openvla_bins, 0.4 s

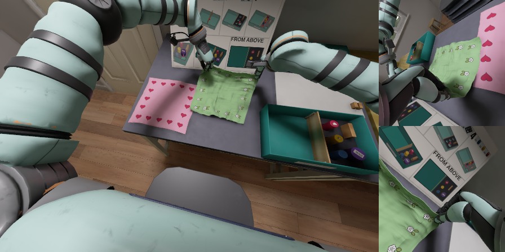R 278 -207 519, 5 38 92, 31 -88 35, 0, tips 12 36 106, 18 43 106, 3 39 106. L 69 -248 547, 11 21 97, -68 -70 23, 0, tips 11 -31 105, 16 -42 105, 3 -39 106. Base. Head 13 54. Camera 490, -5 -40 -91

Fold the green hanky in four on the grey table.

127 127 128 128 128 128 0 128 128 128 128 128 128 128 128 128 128 128 128 128 128 128 1 128 128 128 128 128 128 128 128 128 128 128 128 128 128
